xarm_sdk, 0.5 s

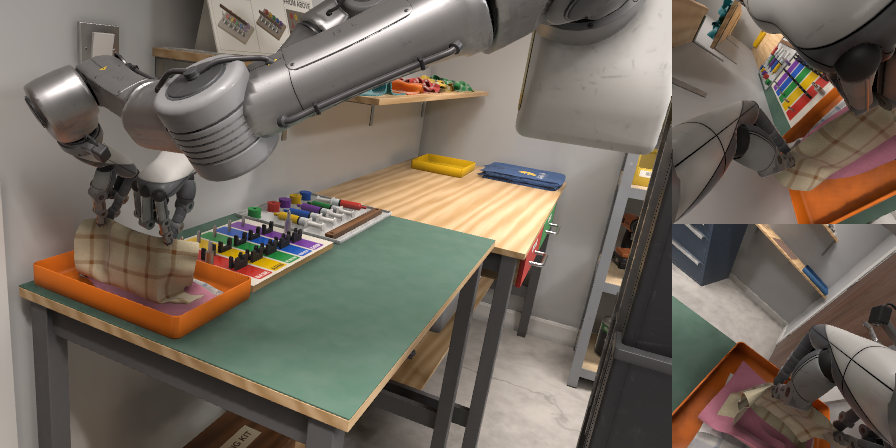R 602 243 121, 10 0 -99, 0 100 0, 0, tips 15 31 134, 20 42 131, 7 49 68, -11 47 60. L 744 223 122, 23 0 -97, 0 100 0, 0, tips 17 -40 135, 18 -54 135, 7 -48 68, -11 -46 60. Base. Camera 11 885 434, 40 -87 -29, -89 -45 11
right.set_servo_cartesian([601.7, 242.8, 121.3, 180.0, 5.8, -179.9])
right.set_gripper_position(0)
right.move_thumb(15.3, 30.6, 133.9)
right.move_index(20.4, 42.5, 130.8)
right.move_middle(7.0, 48.5, 67.7)
right.move_ring(-10.7, 46.8, 60.2)
left.set_servo_cartesian([744.1, 223.2, 121.6, -179.8, 13.2, -179.7])
left.set_gripper_position(0)
left.move_thumb(16.8, -40.5, 134.8)
left.move_index(18.2, -54.5, 135.3)
left.move_middle(6.8, -48.3, 67.9)
left.move_ring(-10.7, -46.2, 60.1)
base.move(0.0, 0.0, 0.0)

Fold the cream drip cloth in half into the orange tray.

right.set_servo_cartesian([602.1, 235.4, 120.7, 179.9, 5.9, -180.0])
right.move_thumb(18.3, 59.6, 122.9)
right.move_index(23.6, 25.7, 120.7)
right.move_middle(7.1, 47.7, 68.3)
right.move_ring(-10.7, 46.9, 60.2)
left.set_servo_cartesian([743.8, 216.8, 121.5, -179.9, 13.3, -179.8])
left.set_gripper_position(3)
left.move_thumb(20.8, -70.4, 121.8)
left.move_index(24.0, -24.8, 119.5)
left.move_middle(6.8, -48.2, 67.6)
left.move_ring(-10.6, -45.4, 60.8)
